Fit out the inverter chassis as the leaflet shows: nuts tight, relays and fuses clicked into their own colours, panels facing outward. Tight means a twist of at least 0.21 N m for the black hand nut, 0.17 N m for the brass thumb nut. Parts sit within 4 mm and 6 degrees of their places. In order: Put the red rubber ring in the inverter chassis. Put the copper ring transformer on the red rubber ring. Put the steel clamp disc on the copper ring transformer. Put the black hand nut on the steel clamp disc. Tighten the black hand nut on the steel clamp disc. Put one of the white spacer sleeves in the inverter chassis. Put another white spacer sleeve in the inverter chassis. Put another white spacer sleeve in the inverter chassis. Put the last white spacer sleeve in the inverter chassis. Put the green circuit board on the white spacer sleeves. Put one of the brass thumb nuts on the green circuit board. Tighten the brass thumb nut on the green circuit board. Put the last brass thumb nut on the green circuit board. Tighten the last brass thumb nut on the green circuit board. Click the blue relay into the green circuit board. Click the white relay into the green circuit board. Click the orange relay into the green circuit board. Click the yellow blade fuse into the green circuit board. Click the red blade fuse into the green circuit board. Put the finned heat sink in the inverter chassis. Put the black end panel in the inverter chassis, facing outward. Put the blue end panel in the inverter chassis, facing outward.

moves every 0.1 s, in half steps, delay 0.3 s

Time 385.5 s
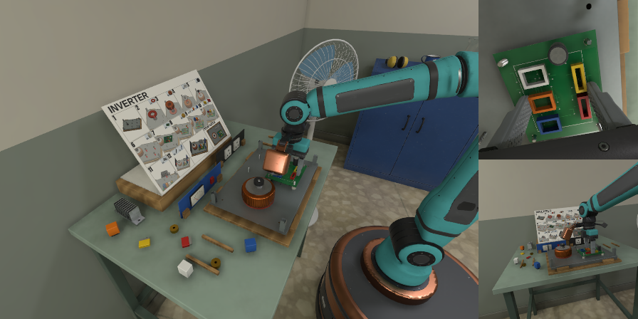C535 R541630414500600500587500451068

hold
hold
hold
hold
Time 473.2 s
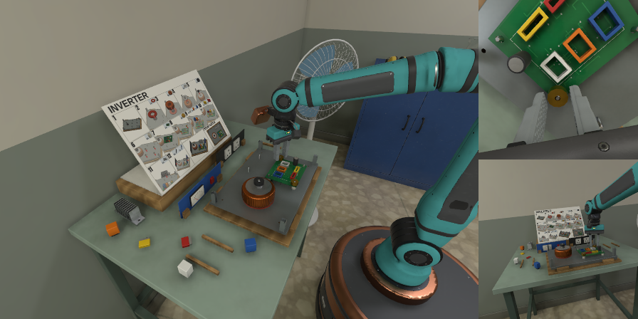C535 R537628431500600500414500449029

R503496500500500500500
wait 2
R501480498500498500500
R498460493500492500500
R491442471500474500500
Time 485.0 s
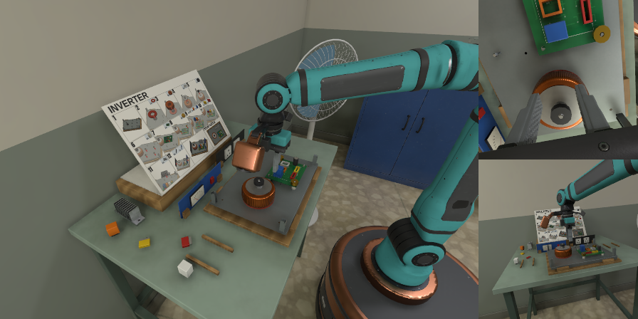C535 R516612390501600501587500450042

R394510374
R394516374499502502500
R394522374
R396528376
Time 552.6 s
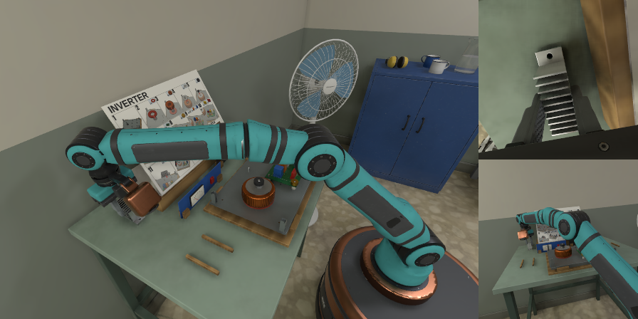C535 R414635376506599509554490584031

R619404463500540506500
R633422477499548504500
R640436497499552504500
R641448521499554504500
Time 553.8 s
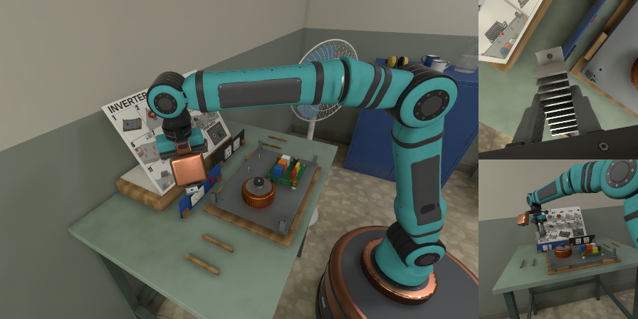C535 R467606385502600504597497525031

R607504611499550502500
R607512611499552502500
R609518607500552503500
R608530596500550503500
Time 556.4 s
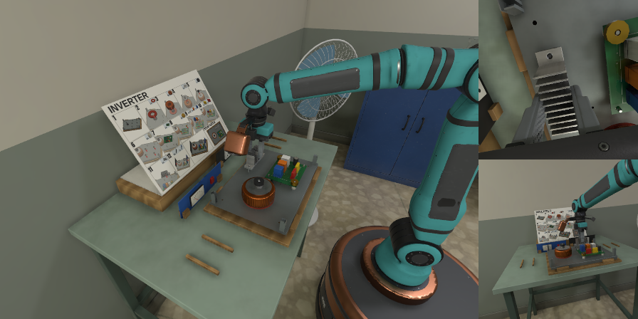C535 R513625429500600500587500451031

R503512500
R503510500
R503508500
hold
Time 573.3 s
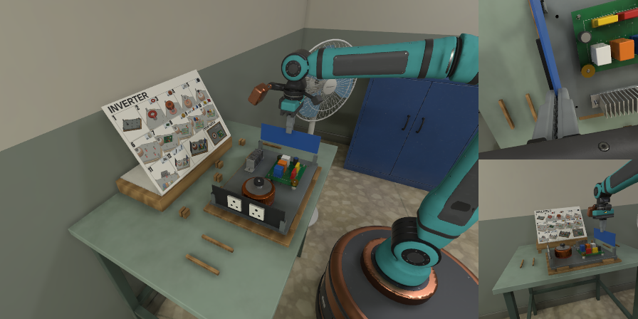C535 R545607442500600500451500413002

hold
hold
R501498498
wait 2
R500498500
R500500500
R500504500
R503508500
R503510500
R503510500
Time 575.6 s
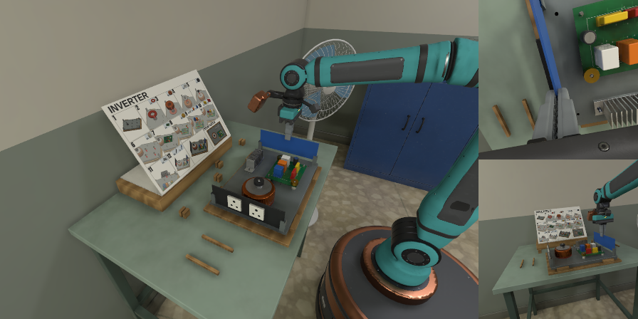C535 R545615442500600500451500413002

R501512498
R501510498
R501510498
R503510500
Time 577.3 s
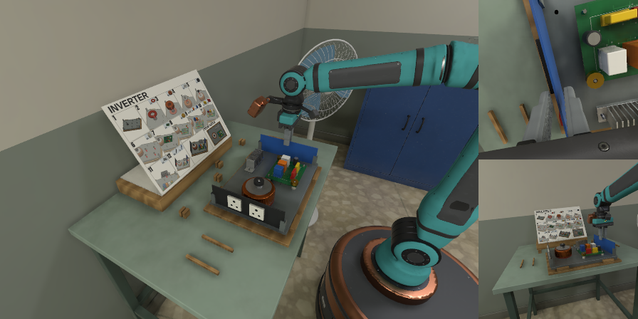C535 R545619442500600500451500413013

hold
R501482498
R501464498
R501434498
R503412500500500500539
R503402500
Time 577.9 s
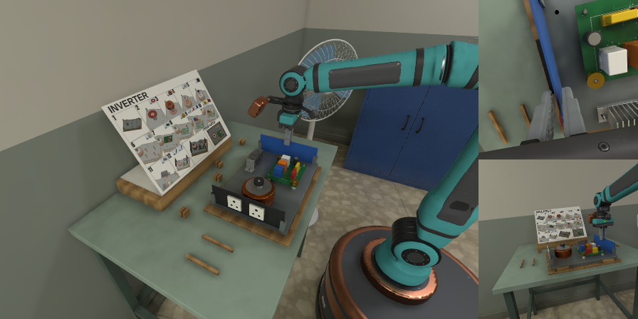C535 R545618442500600500451500413011

R503404500
R501418498
R501432498
R501450498
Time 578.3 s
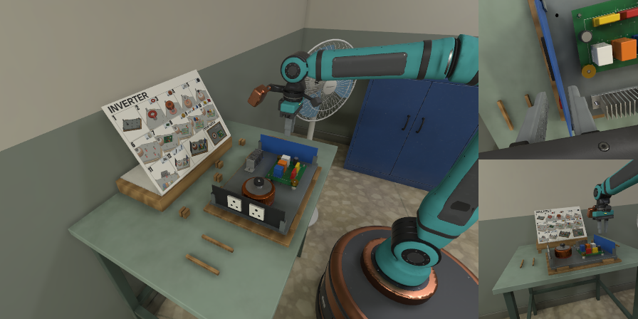C535 R545605442500600500451500413047

R501466498
R503480500
hold
hold
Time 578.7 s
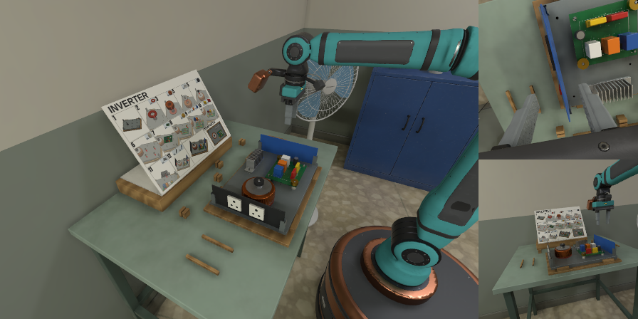C535 R545594442500600500451500413050

hold
R501498498
hold
hold
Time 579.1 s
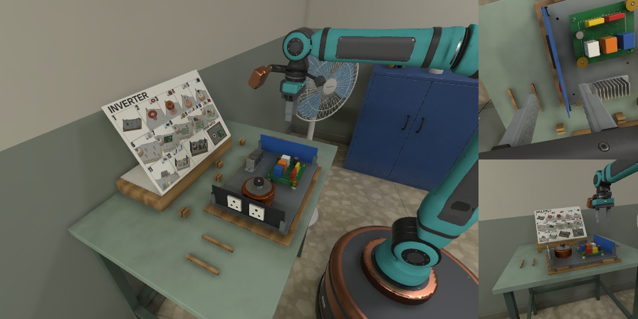C535 R545593442500600500451500413050

hold
hold
hold
hold
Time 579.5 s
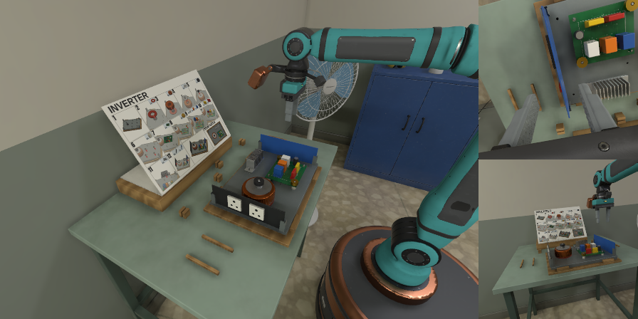C535 R545593442500600500451500413050

hold
hold
hold
hold
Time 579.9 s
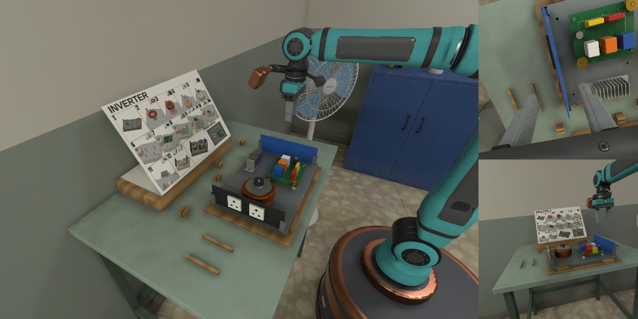C535 R545593442500600500451500413050

done
